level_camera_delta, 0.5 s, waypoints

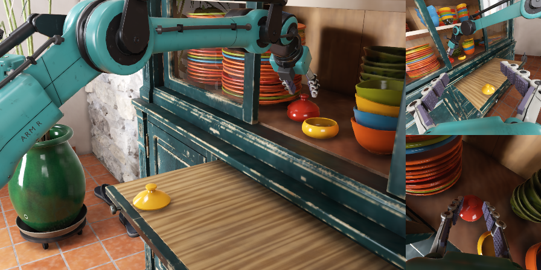R 258 257 1074, 40 67 63, 85 0 -53, 48. L -297 183 900, 99 7 -15, -15 1 -99, 116. Camera 457, 0 34 94, 100 0 0

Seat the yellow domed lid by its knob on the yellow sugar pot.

R421495415498490501500 L500500500500500500500
